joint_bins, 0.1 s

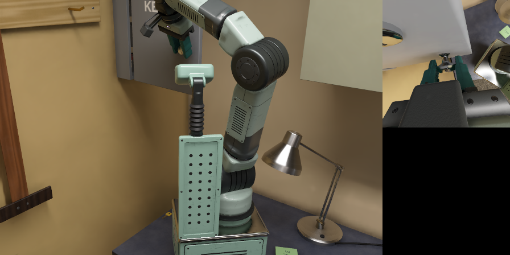R joints -14 -27 26 90 -21 100 85, 177 90 702, 49 -28 -82, -73 -65 -22, 33. Camera -895 220 877, 92 -14 -36, -14 -99 2

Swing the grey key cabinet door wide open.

132 130 135 126 127 132 136 74
